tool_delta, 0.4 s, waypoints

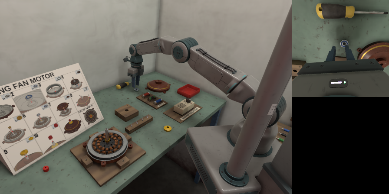R -39 538 1070, 0 100 -2, 55 2 83, 30. Camera 590, 3 51 86, 100 -5 0

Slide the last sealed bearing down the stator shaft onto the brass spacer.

R504517512500500500500
